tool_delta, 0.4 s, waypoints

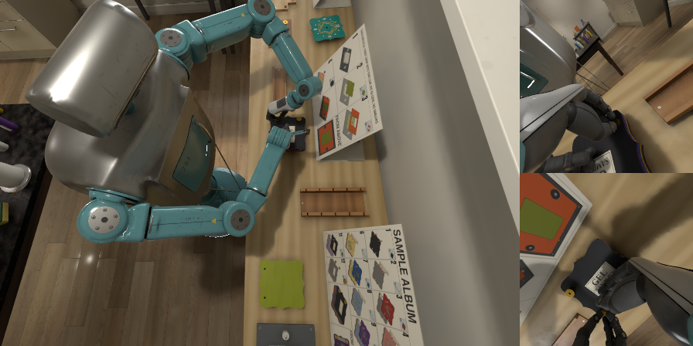R 54 837 468, 14 39 91, -6 92 -39, 5, tips 15 37 125, 21 57 125, 4 58 126. L 20 851 524, 1 100 0, 100 -1 6, 3, tips 16 -40 123, 23 -59 125, 6 -58 125. Base. Camera 1718, -6 95 32, 100 6 0

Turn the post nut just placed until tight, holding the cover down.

R501512504502500500507t500499500i500500500m499515503 L501499511501500556497t499494498i499504499m500504498
